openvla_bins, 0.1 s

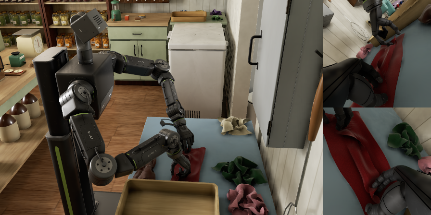R 69 287 1352, -28 86 42, 95 19 23, 31, tips 13 17 104, 20 62 105, 6 62 105, -8 33 55, -18 33 50. L 114 205 1514, 14 96 23, -37 -16 91, 20, tips 13 -23 104, 20 -56 105, 5 -55 105, -8 -34 56, -18 -33 50. Base. Camera 1675, -3 -88 -47

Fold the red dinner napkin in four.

127 129 127 128 127 127 99 128 128 128 128 128 128 128 128 128 128 128 128 128 128 128 128 128 128 128 128 128 75 128 128 128 128 128 128 128 128 128 128 128 128 128 128 128 128 128 128
